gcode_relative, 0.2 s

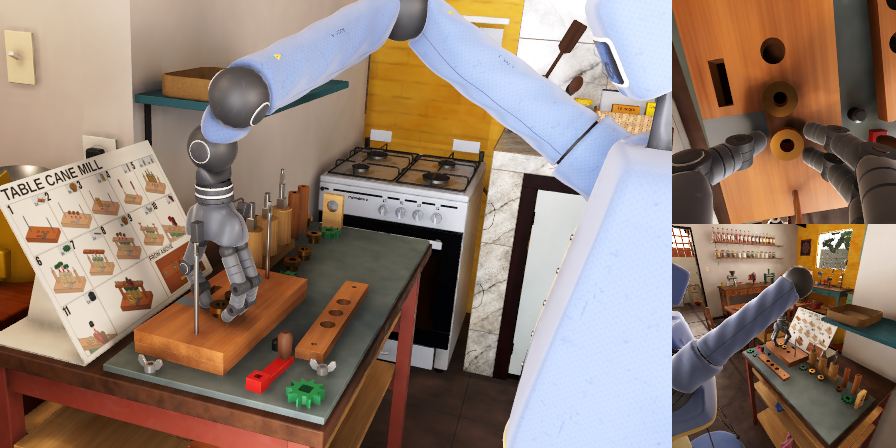R 650 207 75, -3 -4 -100, -100 4 3, 39, tips 0 -30 176, 15 30 178, -15 32 178. Base. Camera -29 1018 573, 47 -82 -32, -85 -52 6

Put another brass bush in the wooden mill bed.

G91 G1 X-0.3 Y-0.1 Z0.4 A0.0 B0.0 C0.0 S51.5
M100 (thumb) 0.0 -3.4 0.5
M100 (middle) 0.0 -1.4 -0.5
